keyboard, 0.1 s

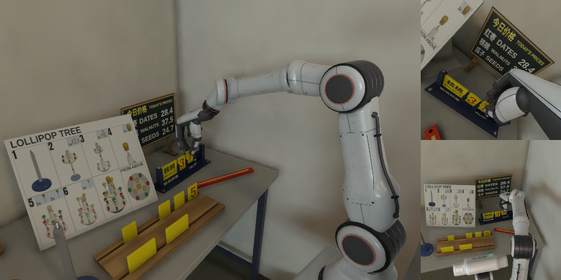R -79 473 952, -3 100 3, -83 -4 55, 1, tips 21 55 176, 33 78 178, 9 77 178, -14 61 79, -31 59 72. Base. Camera 562, 0 41 91, 100 -1 0

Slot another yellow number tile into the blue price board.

> f2 x1
